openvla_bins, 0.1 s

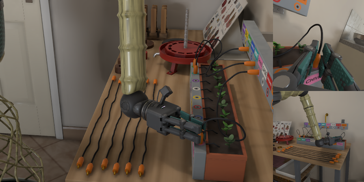R 157 103 968, 71 28 -65, -71 32 -63, 13. Base. Camera 642, 0 -89 -45

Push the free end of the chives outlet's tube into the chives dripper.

128 128 128 128 128 128 0 128 128 128
